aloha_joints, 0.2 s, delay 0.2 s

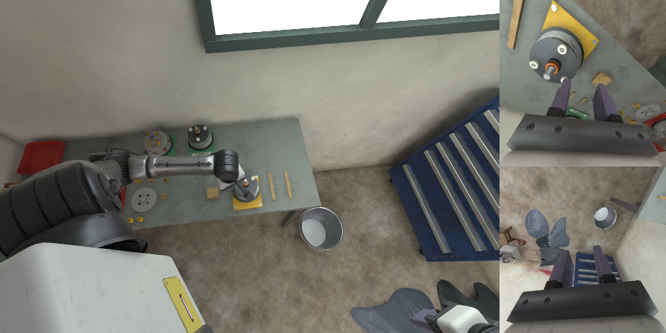R joints 98 56 -105 129 -92 80 -98, 400 -230 429, 0 1 -100, 16 99 1, 35. L joints -10 43 -21 119 34 -90 120, 298 313 149, 0 0 -100, -100 7 0, 39. Torso joints 572. Base. Head 54 65. Camera 195 49 899, 24 34 -91, 81 -58 0
[-0.179, 0.746, -0.366, 2.085, 0.590, -1.573, 2.101, 0.41, 1.713, 0.978, -1.834, 2.253, -1.603, 1.402, -1.709, 0.37, 0.572, 0.000, 0.000, 0.000, 0.950, 1.136]

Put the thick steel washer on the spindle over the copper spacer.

[-0.402, 0.807, -0.394, 2.073, 0.493, -1.331, 2.037, 0.41, 1.714, 0.978, -1.834, 2.253, -1.603, 1.403, -1.709, 0.37, 0.572, 0.000, 0.000, 0.000, 0.949, 1.136]
